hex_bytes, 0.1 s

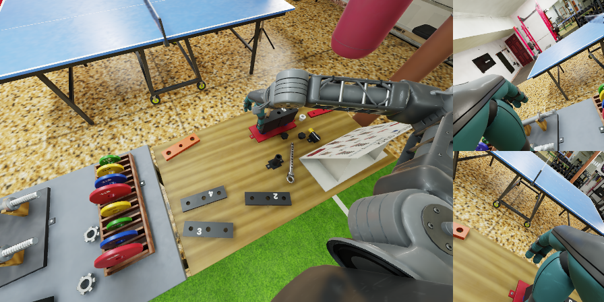R 97 461 406, 1 100 0, -36 0 93, 78, tips 15 0 124, 24 93 126, 7 93 126, -10 40 66. L -481 392 -69, -27 92 28, 65 39 -65, 96, tips 15 12 123, 21 -106 124, 4 -106 125, -13 -107 122. Base. Head -45 60. Camera 758, 0 87 50, 100 0 0

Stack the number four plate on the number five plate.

8E878D8B9800800800302800800800800800800800800800800800800800800800800800800000800800800800800800800800800800800800800800800800800
